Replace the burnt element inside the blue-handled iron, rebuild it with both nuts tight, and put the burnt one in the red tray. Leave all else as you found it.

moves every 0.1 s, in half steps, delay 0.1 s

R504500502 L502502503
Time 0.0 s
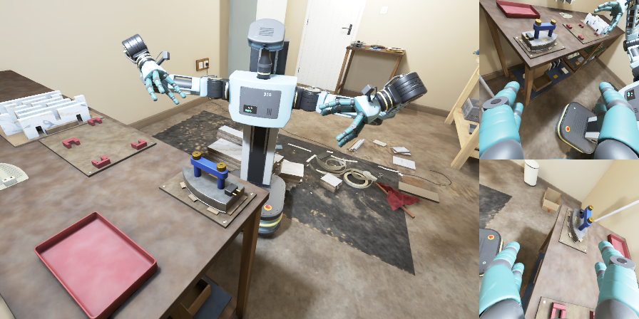C534 R440575454561561449469459414112t519434631i519566631m481566631r481434631e406589542 L575578418417556502479465591112t519566631i519434631m481434631r481566631e642590479

R504496502 L502498503
R504490502e501492494 L504492502e490490490
R504480502e501480494 L503480500e490478490
R502468503e501468494 L503470500e492464489
R502456503e499458496 L502458503e492454489
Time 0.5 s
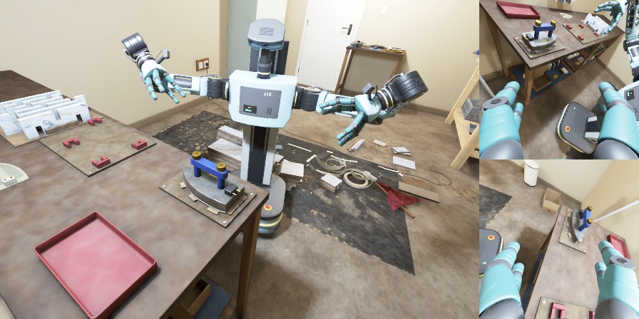C534 R441574454561561449469460414112t519434631i519566631m481566631r481434631e406587542 L575577418417556502478465591112t519566631i519434631m481434631r481566631e642588479

R501446502e500448493 L502448503e490446490
R503438500e502444489 L502438503e488442487
R504438502e501446487 L504438502e487444485
R504438502e502446489 L504440502e488444487
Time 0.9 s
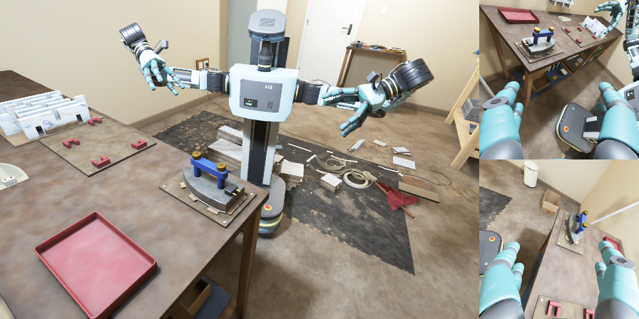C534 R440564454561561449469459414112t519434631i519566631m481566631r481434631e406579542 L575567418417556502479465591112t519566631i519434631m481434631r481566631e642580479

R504444502e500448493 L503446500e489446488
R504446502e501446494 L501448502e490444490
R504450502e501450494 L502452503e490448490
R501454502e501456494 L502456503e490454490
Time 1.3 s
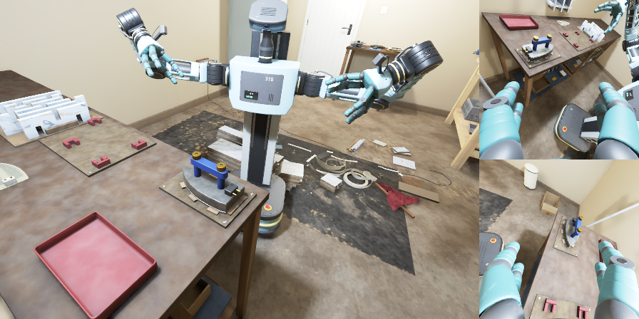C534 R441555454561561449469459414112t519434631i519566631m481566631r481434631e406569541 L575558418417556502479465591112t519566631i519434631m481434631r481566631e641570478

R501456502e500460493 L504458502e490456490
R504452502e500454493 L504454502e489450488
R504450502e501452494 L502452503e490448490
R504454502e501456494 L502456503e490452490
